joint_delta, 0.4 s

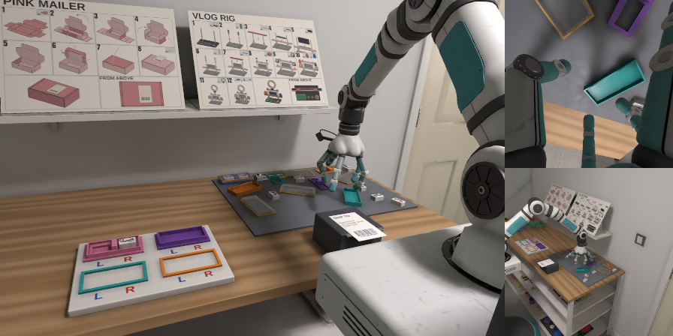R joints 17 40 89 0 51 104, 631 -179 79, 0 0 -100, -52 -86 0, 82, tips 0 -49 147, 113 -37 129, 29 40 147, -29 40 146, -113 -36 129. Torso joints 701. Base. Camera -149 446 453, 87 -36 -34, -37 -93 4

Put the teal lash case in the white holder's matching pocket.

R549550455500495456501t500500500i500500500m500500500r500500500l500500500 B500500500
